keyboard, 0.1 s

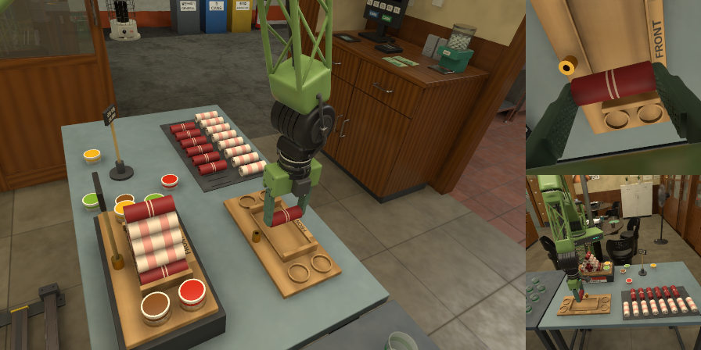R 96 512 540, 0 100 0, 88 0 48, 77. Base. Camera 595, 6 60 80, 100 -9 0

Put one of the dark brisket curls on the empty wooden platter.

> d9 f5 s11 x2
